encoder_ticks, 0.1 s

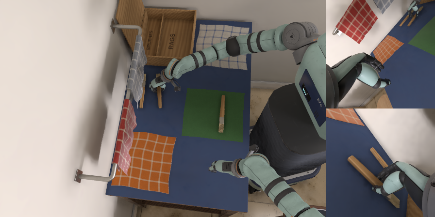R joints 41 36 -15 71 46 -74 46, 632 -344 13, 0 -1 -100, 98 -18 0, 16, tips 13 23 104, 18 52 106, 3 53 105. L joints 105 71 -100 125 -137 57 -124, 478 139 193, 0 0 -100, -93 37 0, 32, tips 13 -17 105, 18 -61 105, 3 -62 106. Torso joints 234. Base. Camera 645 332 1364, -1 -39 -92, -97 23 -9
2510,2453,1876,2858,2571,1203,2576,16,13,23,104,18,52,106,3,53,105,3244,2852,911,3476,489,2701,641,32,13,-17,105,18,-61,105,3,-62,106,234,0,0,2048

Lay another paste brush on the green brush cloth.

2509,2457,1882,2887,2582,1170,2593,2,14,34,101,18,45,104,4,49,104,3245,2852,911,3477,489,2701,641,32,13,-17,105,18,-61,105,3,-61,106,234,0,0,2048
